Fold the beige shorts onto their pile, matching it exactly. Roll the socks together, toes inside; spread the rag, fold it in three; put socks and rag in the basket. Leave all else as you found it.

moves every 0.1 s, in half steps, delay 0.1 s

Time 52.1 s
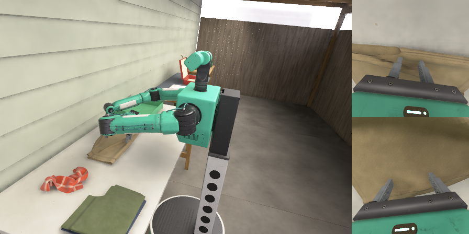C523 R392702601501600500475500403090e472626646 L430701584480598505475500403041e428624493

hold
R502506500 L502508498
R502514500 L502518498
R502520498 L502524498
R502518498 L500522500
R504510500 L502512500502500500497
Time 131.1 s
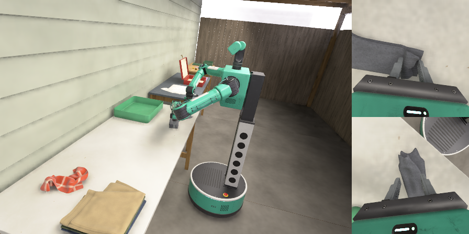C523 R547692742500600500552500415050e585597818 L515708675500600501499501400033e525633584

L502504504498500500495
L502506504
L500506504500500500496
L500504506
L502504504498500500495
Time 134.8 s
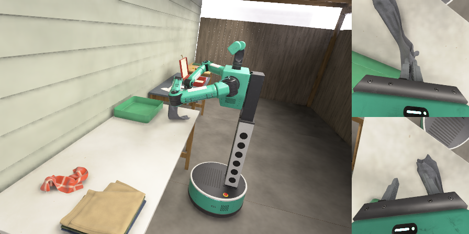C523 R541677751500600500543500410061e592588822 L509657697492600499508500400007e512611607

L484430521498496506500
L484430519500496506500e490452527
L485430517500496504500e490432521
L483430513500496504500e492430521
L483430513500496506500e495446518
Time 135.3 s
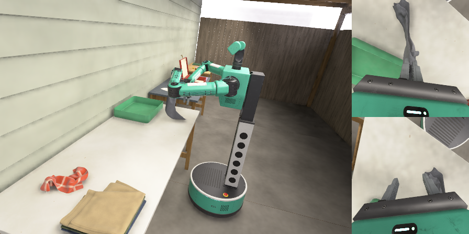C523 R541677751500600500543500410061e592588822 L504639703488599498511499401007e509597613

L485432511
L485432511500496504500
R502500498 L485436509498496504500e501430514
L487436509498496504500e503418514
L489438507500498504500e507422509
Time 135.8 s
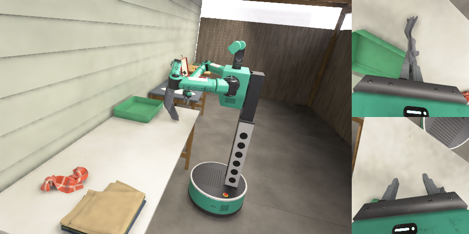C523 R541677751500600500543500410061e591588822 L500622706485599497514499401007e509581617

L489442507500498504500
L488444505500496504500
L488448505
L490454503500498504500e507462513
L490456503500498504500e511448509
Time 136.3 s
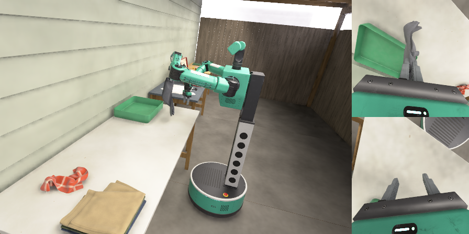C523 R541677751500600500543500410061e592588822 L497608709482598497516500401007e511570620

L494460502500498504500e511456509
L494464502500498502500e507474511
L494472500
L494476500500498502500
L500486498
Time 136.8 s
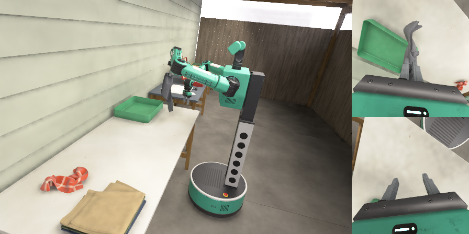C523 R541677751500600500543500410061e592588822 L494599710480598496517500402007e513562621

hold
hold
hold
hold
hold
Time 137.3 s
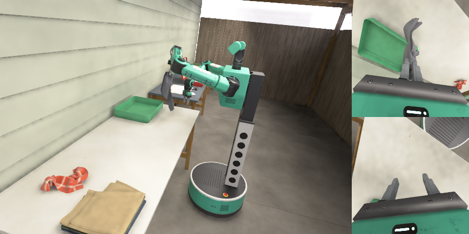C523 R541677751500600500543500410061e592588822 L494597710480598496518500402007e513562621

L502498496
hold
L502498496
hold
hold
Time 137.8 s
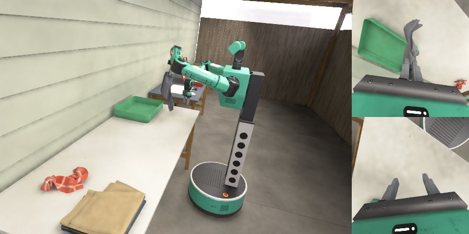C523 R541677751500600500543500410061e592588822 L494597710480598496518500402007e513562621

R502494498 L502494498
R502480498e498482498 L502480498e500484504
R502462498e498466498 L502464498e500468504
R502454498e498458498 L504454496e500460502
R504458498e498464498 L504458496e498464504
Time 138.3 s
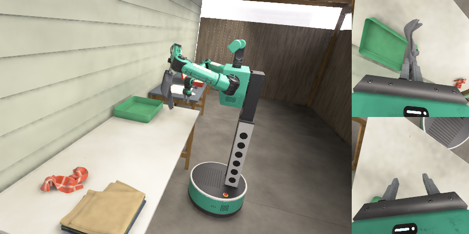C523 R541670751500600500543500410061e592582822 L494591710480598496518500402007e513556621

R502470498e496468498 L502468496e498470502
R500486498
hold
hold
hold
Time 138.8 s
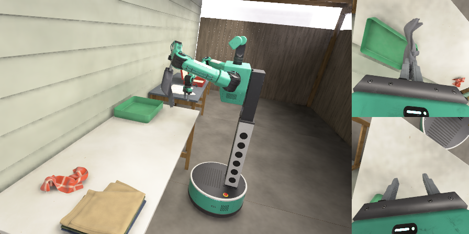C523 R541667751500600500543500410061e591578822 L494588710480598496518500402007e513552621

L504496498
hold
R503498492498502500500
R506502479492504499500
R511504463484508497500e496508496
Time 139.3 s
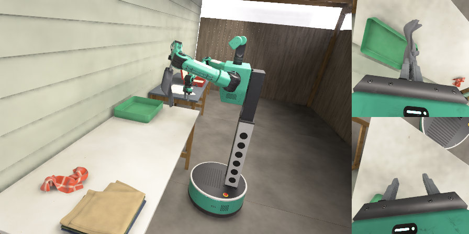C523 R542667749501600497542497409061e591578822 L494588710480598496518500402007e513552621

R514504447476512496500e496512498
R516500428469516494500e494514497
R519498414461522493500e498516500
R520492402455526490500e498524498
R519482392449532486500e500526500
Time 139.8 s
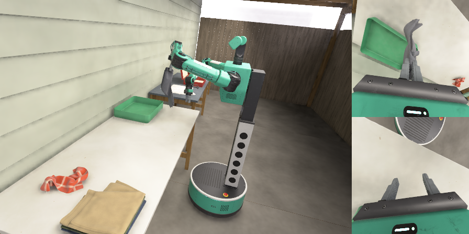C523 R546667731504595468526468409061e591582822 L494588710480598496518500402007e513552621

R517470384443538485500e500528498
R509458385438544481500e502528500
R501446388436550475500e502536498
R488436397435556471500e502540496
R475430410435562467500e504544496
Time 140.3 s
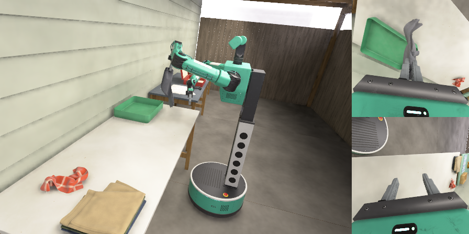C523 R546656702496564423481424438061e591589821 L494588710480598496518500402007e513552621

R462430429435566463500e506542498
R450434450436570459500e508546497
R440442473440572457500e510548497
R433456493442574455500e512550499
R433476516448574452500
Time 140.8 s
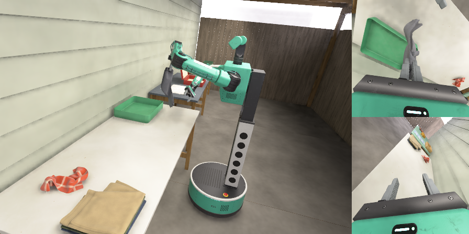C523 R532641692458526413434426510061e592598821 L494588710480598496518500402007e513552621

R439492533452572454500
R444510547456572453500
R456528556462570455500
R467540563468566456500
R481548564474562458500
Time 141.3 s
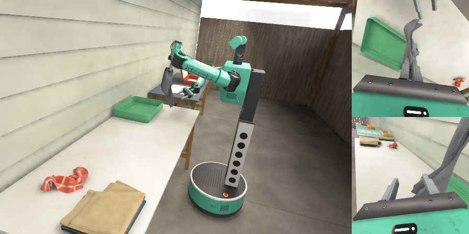C523 R519646705421524443439470573061e595607820 L494588710480598496518500402007e513552621

R493552563479556462500
R505554558485550465500
R512550551489544469500
R516542543492538475500
R515534535494530480500
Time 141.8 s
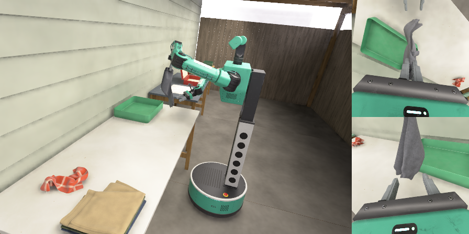C523 R520659719413543475471496596061e597614819 L494588710480598496518500402007e513552621

R514526525497522484500
R511516515499516490500
R507508507500508496500
hold
hold
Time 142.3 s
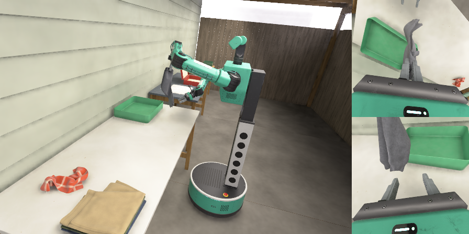C523 R522663724415550484482500598061e598616818 L494588710480598496518500402007e513552621

hold
hold
hold
R502496496
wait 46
L502498498500496500500
R502498496 L502498498500492500500
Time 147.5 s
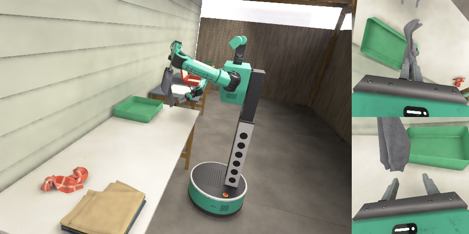C523 R522663723415550484482500598061e598616818 L494588710480598496519500402007e513552621

R502498496500502500500 L502498498500490500500
R500496496500502500503 L502498498500488500500
R500496496 L502498496500486500500e502492506
R500496496 L502498496500484500500
R502496496500502502500 L504498498500484500500e504488506
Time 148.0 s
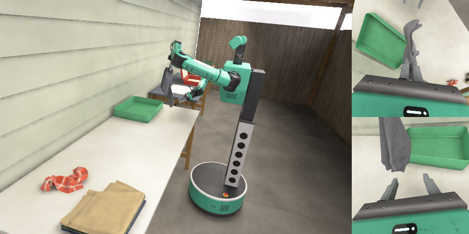C523 R521662723415550485483500599064e597616818 L494588710481598493530499405007e513550622

R502496494 L504498498500482500500
R502496494 L502496498500480500500
R500494494500502502500 L502498498500478500500e505488508
R500494494 L500498496500478500500
R499496492500502502503 L502498496500478500500
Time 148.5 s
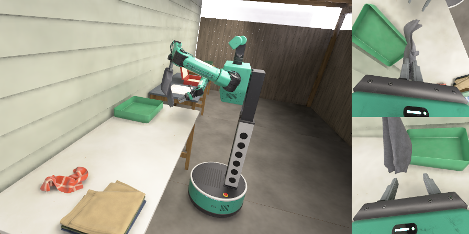C523 R521662722413548487485500599064e596617816 L494588710482598490546499411007e515547624

R500496494 L504498498500476500500
R500496494500502502500 L502498498500476502500
R502496494 L502498498500476502500e509482507
R502496494500502502500 L502498496500474500500e513470507
R500494494 L502496498502474500500
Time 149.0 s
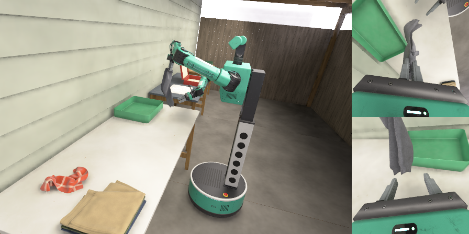C523 R520661721413547488486500599067e595618815 L494588710484598486565499424007e516543626

R500494494500502502500 L502496498502476500500
R499494492500502502503 L502500496500476500500
R499496492 L502500496500476500500
R500494494500502500500 L504498498500476500500
R500494496500504502500 L504498498500476500500e503496512
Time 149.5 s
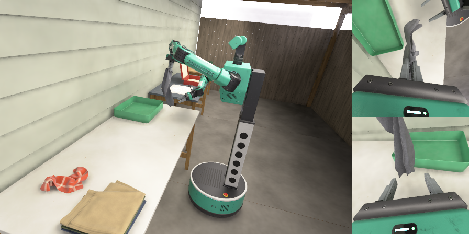C523 R520660719412546489488500599070e593619814 L494588709488598484580500439007e517543627

R502494494 L504498498500476500500
R502496494 L502496498500478500500
R500496494498502502500 L502498498500480500500e503494510
R500496494 L502498498500482500500
R500496494 L502498498500482502500e509484507
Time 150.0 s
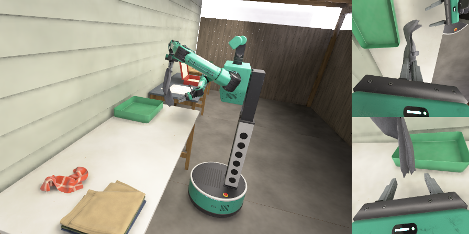C523 R520659718411545491490501599070e592620812 L494588710492598481590499456007e518541629

R500496496 L502498498500484500500
R502494496500502502500 L502496498500486500500e507490507
R502496496 L504498498500486500500
L504498498500488502500
R500498496 L504500498500492500500
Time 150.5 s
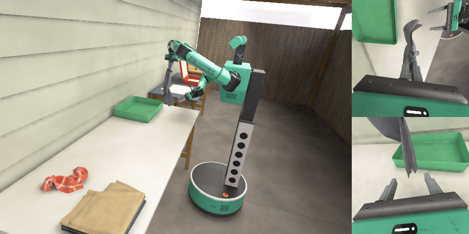C523 R519659718411544491491501600070e591621812 L494588710494598480595500468007e519538630

L502498498500496500500
hold
hold
hold
hold
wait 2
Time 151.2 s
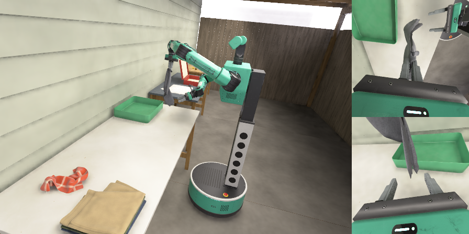C523 R519659718411544491491500600070e591621812 L494588710494598480595500469007e519538630

hold
hold
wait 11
R502498498506498500500e492490499
R502498498510496501504e488486499
R500496498512496503500
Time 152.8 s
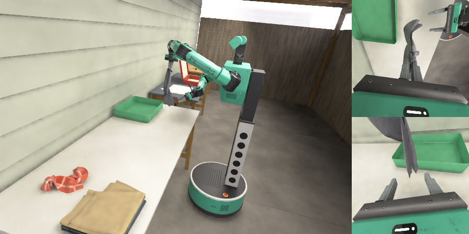C523 R519658718411544492489497599071e590620811 L494587710494598480595500469007e519538630

R502498498514494501505
R500496498516492501500
R500496498518490503504
R500498498520490502500
R500498498520490502503
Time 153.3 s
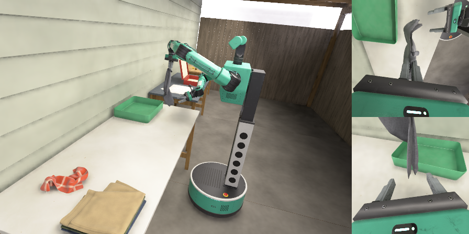C523 R519658718410544492482482597080e588616811 L494588710494598480595500469007e519538630

R500498498522490502500
R500498498524488502505
R500496498526488502500
R500496498526486502504
R500496498528486504500
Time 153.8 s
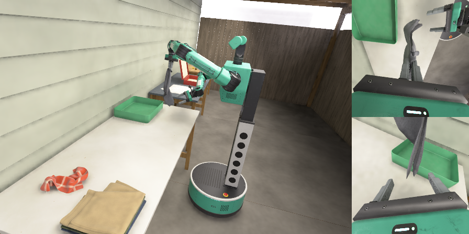C523 R518658718410544492473461588092e584611811 L494588710494598480595500469007e519538630

R500498498530486504505
R500496498530486504500
R500496498530484502505
R498496498532484501500
R498498498532484503505
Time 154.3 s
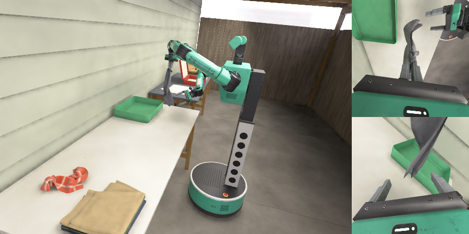C523 R518657718410544492463438569102e580605810 L494588710494598480595500469007e519538630

R500498498532484503500
R500496498534484503503
R500496498532484503500e477464488
R498496498534484503500
R498496498534484503500
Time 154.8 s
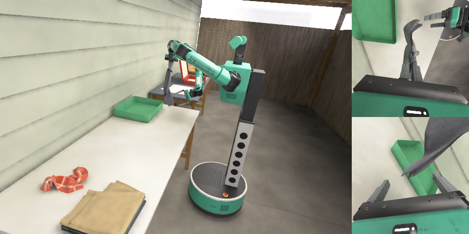C523 R517657718410543492457419541110e574597807 L494588710494598480595500469007e519538630

R500496498532484501500
R500496498532484501500
R500496498532484503500
R500496498532484503500
R500498498530486504500
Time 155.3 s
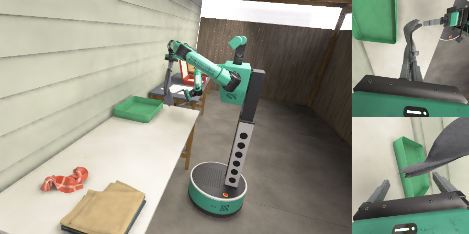C523 R516657718410543492456411509110e570588804 L494588710494598480595500469007e519538630

R500496498530486502500
R500496498530486502500
R500496498530486502500
R500498498528486504500
R500498498526486504500
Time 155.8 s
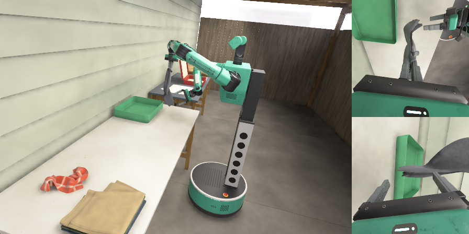C523 R516656718410543492459411479110e565581800 L494588710494598480595500469007e519538630

R500498498524488502500
R500496498524490502500
R500496498522490502500
R500496498520490500500
R500498498518490501500
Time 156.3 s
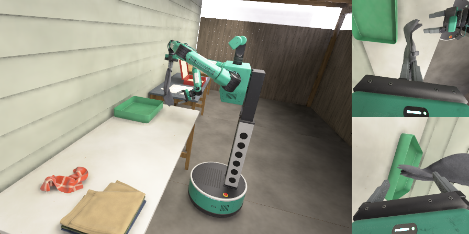C523 R515656718410543492464417457110e562574795 L494588710494598480595500469007e519538630

R500498498516492503500
R500498498514494503500
R502498500514494501500e491480483
R502498500510496499500e491474483
R502496498506498500500
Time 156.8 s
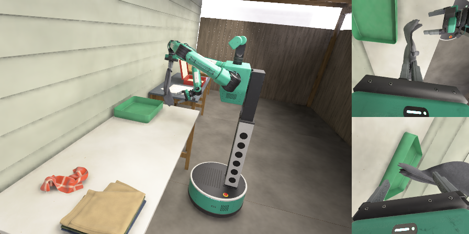C523 R515656718410544492468423445110e560569791 L494588710494598480595500469007e519538630

R502498498
hold
hold
hold
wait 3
R498502498500498500500
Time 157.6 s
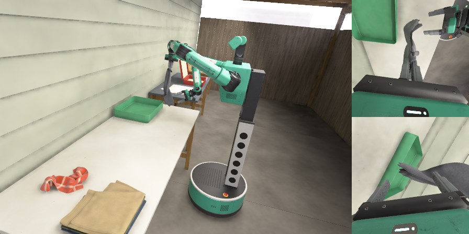C523 R515656718410544492468424444110e559569790 L494588710494598480595500469007e519538630

R492504497
R486506497
R482508497
R478510496
R475510494
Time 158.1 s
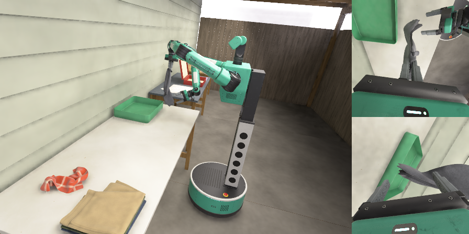C523 R510658717411544491468424444110e559570789 L494588710494598480595500469007e519538630

R473510494
R474510496500500500492
R472512496
R472512496500500500488
R473512494
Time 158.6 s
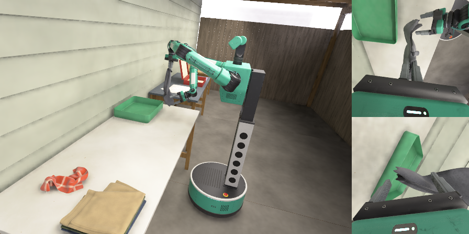C523 R503661716411544491468424444094e557571787 L494588710494598480595500469007e519538630

R476510496500500500494
R478510496
R480508496500500500497
R484506497
R488504499
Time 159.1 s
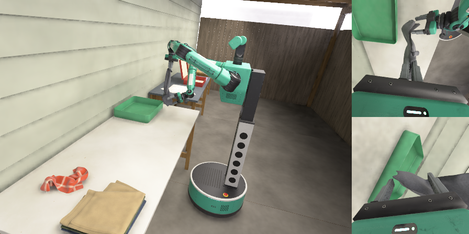C523 R496664716411544491468424444085e555573785 L494588710494598480595500469007e519538630

hold
R500498498
hold
hold
hold
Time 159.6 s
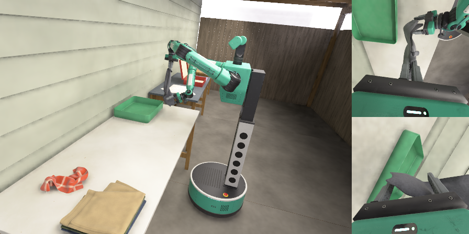C523 R496665715411544491468424444085e555573784 L494588710494598480595500469007e519538630

hold
hold
hold
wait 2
R500498502
R500498506502502502493
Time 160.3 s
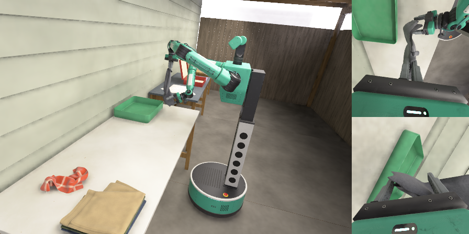C523 R496665715411544491468424444085e555573785 L494588710494598480595500469007e519538630

R499494508
R498492506500500500488
R498492504
R500492500500500500488
R500492498
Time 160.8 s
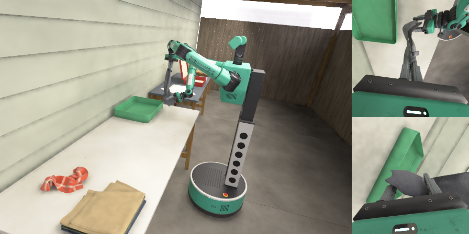C523 R495664717410544492468424444056e556572785 L494588710494598480595500469007e519538630

R500494496
hold
R502498498
R502498498500500500488
hold
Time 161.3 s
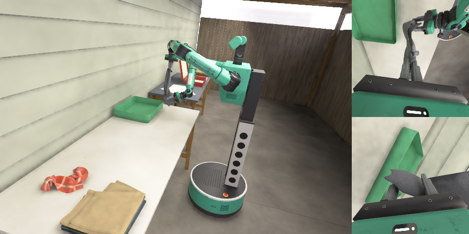C523 R494663717410544492468424444044e556572785 L494588710494598480595500469007e519538630

R502498498500500500488
R502498496
R502498496500500502488
hold
R504498498500500500500
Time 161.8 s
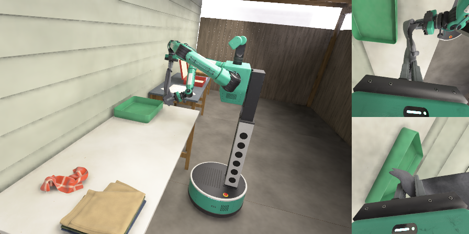C523 R494663716410543492468424444018e556572785 L494588710494598480595500469007e519538630

hold
R502498498500500500491
R502498498500500500491
R502498498500500500495
hold
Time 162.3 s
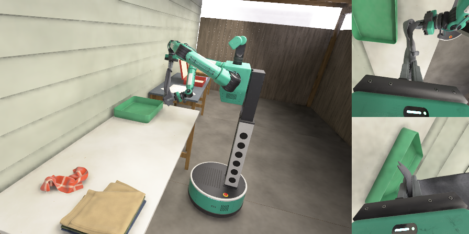C523 R494663716410544492468424444004e555572785 L494588710494598480595500469007e519538630

hold
hold
hold
hold
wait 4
R502498500492504499500 L502500496502506500500
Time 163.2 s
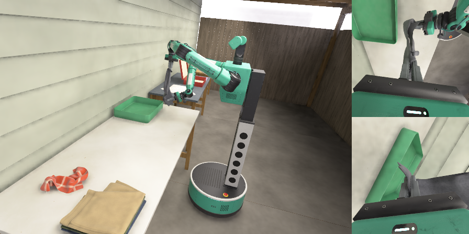C523 R494663716410544492468424444004e555572785 L494588710494598480595500469007e519538630

R502498500482510499500 L502500496504512498500
R502498498474512498500 L498502494504514498500
R502498498474512498500 L496504494502514498500
R502498500472514498500 L494504495502516498500
R502498500472514498500 L492504495504516498500
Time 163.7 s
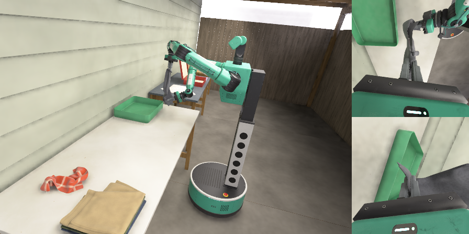C523 R494663716410544492462416462004e558577790 L493589709494598483591499459007e518540628

R502498498472514498500 L488506495504516498500
R502498498470514498500 L487508493504518498500
R502500498468516497500 L485508493504520498500
R502498500468516497500 L485508493504520500500
R502498500468516497500 L483508493506518500500
